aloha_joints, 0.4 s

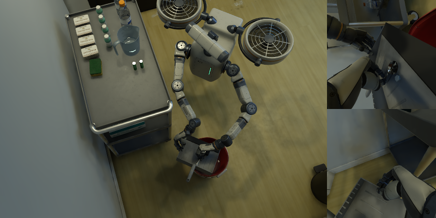R joints 80 -16 -91 39 -142 75 -19, 631 94 402, 63 40 -67, 26 -92 -31, 0, tips 15 38 124, 22 51 125, 4 53 125, -12 52 121, -28 51 109. L joints 55 50 -54 70 -73 39 67, 624 237 391, 79 2 -61, -3 100 0, 0, tips 15 -39 124, 16 -55 125, 6 -44 74, -10 -40 66, -21 -39 60. Torso joints 30. Camera 1049 234 2300, -31 -18 -93, -46 89 -2
[0.957, 0.869, -0.943, 1.230, -1.269, 0.687, 1.166, 0.00, 0.015, -0.039, 0.124, 0.016, -0.055, 0.125, 0.006, -0.044, 0.074, -0.010, -0.040, 0.066, -0.021, -0.039, 0.060, 1.393, -0.286, -1.584, 0.679, -2.476, 1.313, -0.340, 0.00, 0.015, 0.038, 0.124, 0.022, 0.051, 0.125, 0.004, 0.053, 0.125, -0.012, 0.052, 0.121, -0.028, 0.051, 0.109, 0.030]

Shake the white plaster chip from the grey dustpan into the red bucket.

[0.956, 0.844, -0.941, 1.189, -1.263, 0.701, 1.115, 0.00, 0.015, -0.038, 0.124, 0.016, -0.055, 0.126, 0.006, -0.044, 0.075, -0.010, -0.041, 0.066, -0.021, -0.039, 0.060, 1.394, -0.278, -1.580, 0.690, -2.473, 1.311, -0.335, 0.00, 0.022, 0.071, 0.108, 0.020, 0.042, 0.121, 0.005, 0.041, 0.118, -0.012, 0.047, 0.118, -0.028, 0.051, 0.109, 0.030]
